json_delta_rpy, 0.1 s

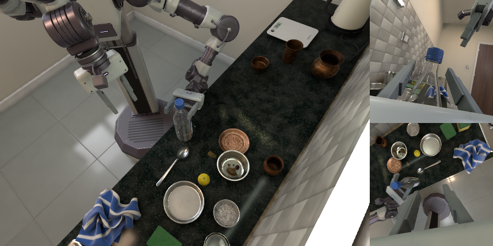R 508 165 323, 23 20 -95, 56 -83 -4, 52. L 474 301 197, 81 -37 45, -41 -91 0, 71. Camera 862 339 791, -50 -2 -86, 8 99 -8

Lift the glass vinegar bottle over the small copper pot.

{"left": {"position": {"x": 0.3, "y": -0.4, "z": -8.2}, "rotation": {"roll": 1.6, "pitch": 3.3, "yaw": 0.1}, "grip": 0.95}}
